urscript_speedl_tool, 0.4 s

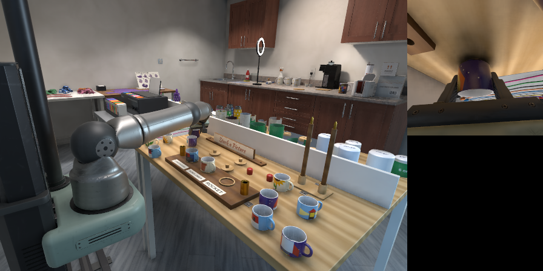R -50 424 1350, -27 77 58, -91 0 -42, 57. Base. Camera 455, 0 31 95, 100 -1 0

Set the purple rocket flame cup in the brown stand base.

speedl(in_tool([-0.014, 0.016, -0.156, 0.26, -0.01, 0.30]), a=5)
rq_move(147)
set_base([0.000, 0.000, 0.000])
